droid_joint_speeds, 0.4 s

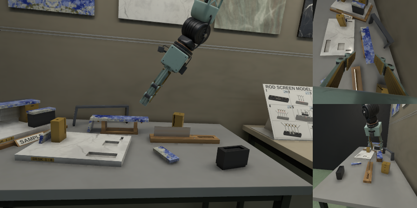R joints 60 45 109 86 21 -126, 567 -691 1026, 50 -15 -85, -27 -96 1, 80. Torso joints 266. Camera 627 94 1151, -12 -97 -19, -99 11 7

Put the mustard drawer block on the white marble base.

[0.33, -0.01, 0.13, 0.27, 0.13, -0.46, 0.55, 0.000]
